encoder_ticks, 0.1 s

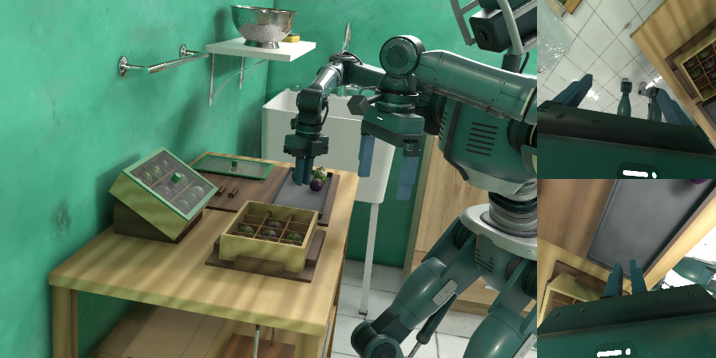R joints 112 74 -121 126 -91 79 -51, 350 -308 852, 0 0 -100, -98 -19 0, 14. L joints 111 45 -93 92 -74 101 -131, 476 223 1030, 0 0 -100, 0 -100 0, 110. Torso joints 315. Base. Camera 1053 1034 1318, -39 -87 -30, -92 38 9
3320,2895,676,3483,1016,2944,1473,14,3312,2554,992,3099,1203,3200,559,110,315,0,0,2048

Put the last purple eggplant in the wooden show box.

3335,3039,677,3530,982,3003,1391,14,3313,2554,992,3100,1203,3200,559,110,315,0,0,2048
